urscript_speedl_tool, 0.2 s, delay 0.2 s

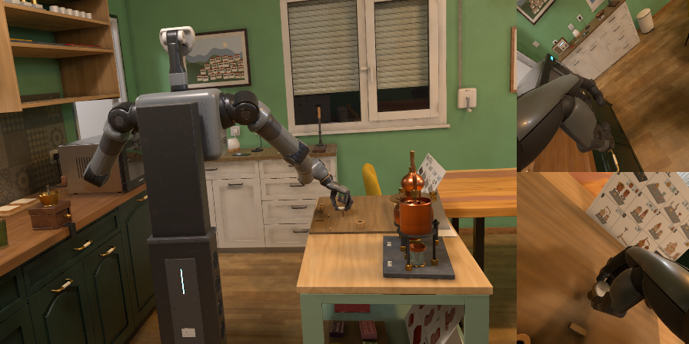R 335 628 2153, 0 100 0, 98 0 -18, 26, tips 16 24 123, 25 67 124, 6 68 125, -13 42 57. L -574 298 2233, 0 100 0, -20 0 -98, 17, tips 17 -23 108, 26 -69 109, 6 -44 75, -13 -40 67. Base. Camera 1464, -2 20 98, 100 8 0

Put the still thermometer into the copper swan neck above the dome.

speedl(in_tool([0.000, 0.001, -0.068, 0.00, 0.00, 0.00]), a=5) # right
rq_move(225) # right
set_thumb([0.000, 0.000, 0.000]) # right
set_index([0.000, 0.000, 0.000]) # right
set_middle([0.000, 0.000, 0.000]) # right
set_ring([0.000, 0.000, 0.000]) # right
speedl(in_tool([0.000, 0.000, 0.000, 0.00, 0.00, 0.00]), a=5) # left
rq_move(210) # left
set_thumb([0.000, 0.000, 0.000]) # left
set_index([0.000, 0.000, 0.000]) # left
set_middle([0.000, 0.000, 0.000]) # left
set_ring([0.000, 0.000, 0.000]) # left
set_base([0.000, 0.000, 0.00])
